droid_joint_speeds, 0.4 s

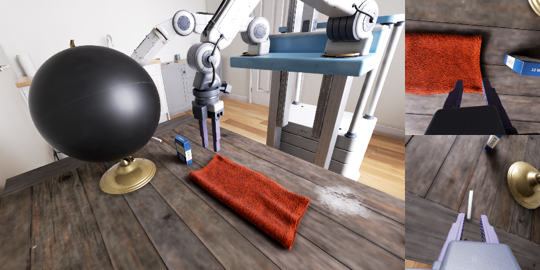R joints 29 74 54 37 67 -157, 819 -328 79, 13 55 -82, 92 24 31, 26. L joints -15 58 78 0 44 25, 786 51 90, 0 0 -100, 17 -99 0, 32. Torso joints 736. Camera 1092 426 381, -53 -71 -46, -77 63 -9

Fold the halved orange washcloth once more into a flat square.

[0.00, 0.01, -0.01, 0.00, 0.00, 0.00, 0.68, -0.07, 0.12, -0.08, -0.15, 0.00, 0.22, 0.60, 0.000]
